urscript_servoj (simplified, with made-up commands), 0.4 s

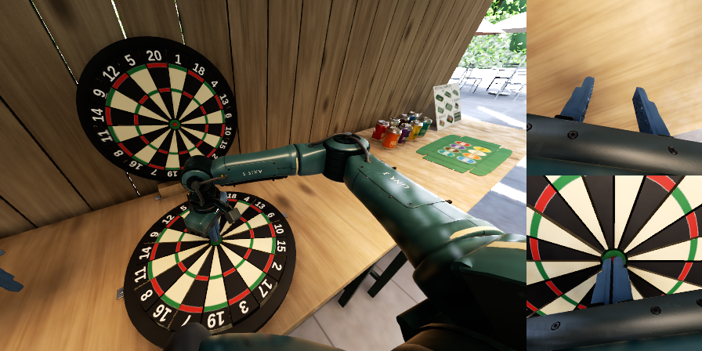R joints 87 16 -94 94 -93 85 -152, 434 -6 857, 0 0 -100, -77 64 0, 1. L joints 109 79 -107 115 -86 91 -80, 378 371 918, -1 0 -100, -90 43 1, 52. Torso joints 330. Base. Camera 112 -30 1274, 76 -28 -58, -34 -94 0
right: servoj([1.5270, 0.2790, -1.6407, 1.6407, -1.6194, 1.4890, -2.6558])
right: rq_move(253)
left: servoj([1.9081, 1.3789, -1.8721, 2.0151, -1.4973, 1.5826, -1.3875])
left: rq_move(136)
set_torso([0.330])
set_base([0.000, 0.000, 0.0000])

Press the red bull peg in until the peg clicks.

right: servoj([1.5207, 0.2783, -1.6459, 1.6388, -1.6264, 1.4825, -2.6564])
right: rq_move(255)
set_base([0.000, 0.000, 0.0001])
